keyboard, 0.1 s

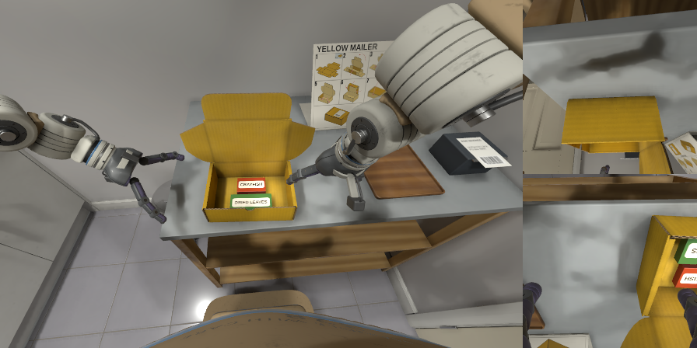R 141 368 272, -2 94 34, -100 -1 -4, 126, tips 0 -74 146, 0 74 146. L -216 420 291, 71 71 1, -2 1 100, 126, tips 0 93 133, 0 -93 134. Base. Head -5 52. Camera 1305, 0 79 62, 100 0 0

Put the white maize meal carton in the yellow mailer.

R> d29 w6
